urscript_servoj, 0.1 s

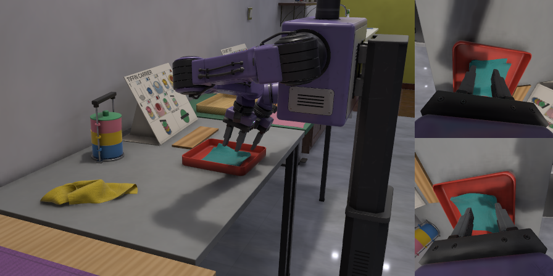R joints 84 76 51 143 -134 -75 21, 336 -241 65, 40 -1 -92, -92 4 -40, 50. L joints 79 -3 74 99 -90 -96 45, 349 -121 89, 26 -1 -96, 96 -4 26, 36. Torso joints 823. Base. Camera -154 1262 577, 38 -88 -30, -92 -40 1
servoj([1.4612, 1.3231, 0.8885, 2.4937, -2.3449, -1.3075, 0.3634]) # right
rq_move(120) # right
servoj([1.3740, -0.0571, 1.2878, 1.7199, -1.5660, -1.6833, 0.7840]) # left
rq_move(157) # left
set_torso([0.823])
set_base([0.000, 0.000, 0.0000])

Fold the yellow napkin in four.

servoj([1.5795, 1.2428, 0.9631, 2.4197, -1.9152, -1.3397, 0.2173]) # right
servoj([1.3688, 0.0795, 1.3585, 1.7323, -1.4490, -1.6749, 0.5905]) # left
set_base([0.000, 0.000, 0.0003])
